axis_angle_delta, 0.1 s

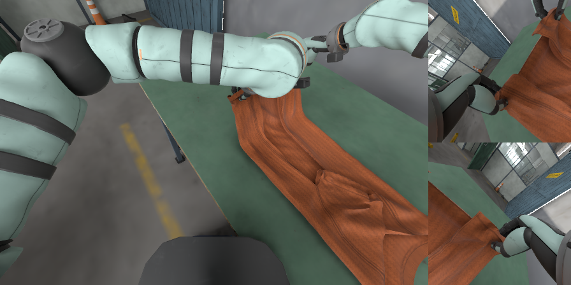R 657 -257 160, 12 7 -99, 85 51 14, 2, tips 13 34 103, 18 49 105, 3 48 105. L 529 -72 159, 11 3 -99, -95 -29 -11, 3, tips 14 -35 102, 18 -50 105, 4 -50 105. Base. Head 0 45. Camera 188 -2 469, 53 0 -85, 0 -100 0

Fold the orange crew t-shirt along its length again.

right position: -1.3 -0.8 2.2; rotation: 0.47 -0.70 0.53 1.0; gripper: 0.0; thumb: 0.2 1.4 -0.6; index: -0.1 -1.2 -0.5; middle: 0.0 -0.6 -0.2
left position: -1.4 -0.8 2.1; rotation: 0.14 -0.99 0.00 0.7; gripper: 0.0; thumb: 0.1 -1.4 -0.6; index: -0.1 1.1 -0.4; middle: 0.0 0.5 -0.2
base: 0.0 0.0 0.0
head: 0.0 -0.1
